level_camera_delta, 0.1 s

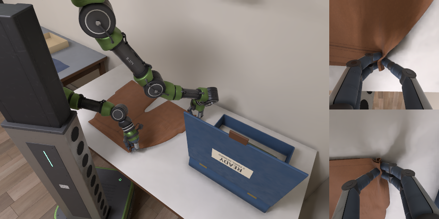R 208 948 959, -1 100 1, 77 2 -64, 0, tips 0 -17 144, 12 0 145, -12 -1 145. L -151 945 718, -1 100 1, 74 1 -67, 0, tips 0 2 145, 12 -13 147, -12 -14 147. Base. Camera 965, 1 67 74, 100 -2 0

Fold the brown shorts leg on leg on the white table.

R498496501500500499500t500518492i500485492m500486492 L498499501499500497500t500477486i500520491m500519492 B500500500
